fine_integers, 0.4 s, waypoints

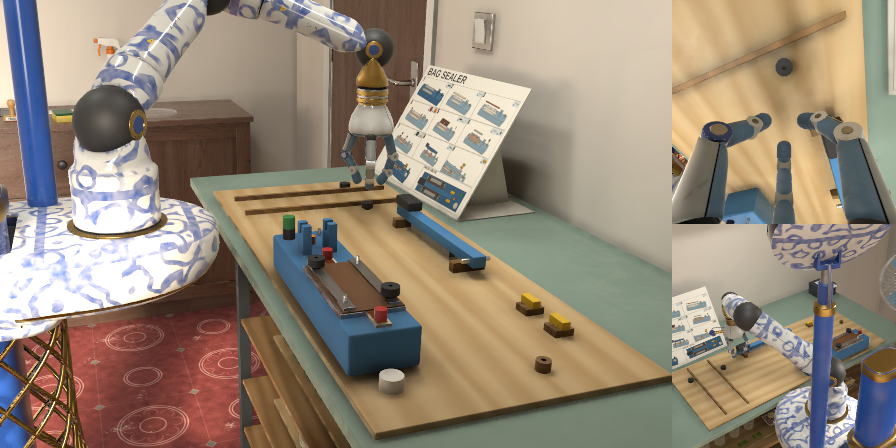R 545 93 93, -1 -1 -100, 63 -77 0, 35, tips 0 -25 147, 22 13 147, -22 13 147. Base. Camera 12 -1195 470, 32 89 -32, 94 -33 2
54492,9325,9274,29507,10511,-223,3453,0,-2504,14676,2227,1305,14678,-2158,1253,14653,0,0,0

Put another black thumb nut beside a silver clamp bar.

56560,15170,6274,27206,15604,-125,3465,0,-2422,14674,2171,1264,14599,-2168,1255,14649,-3,32,0
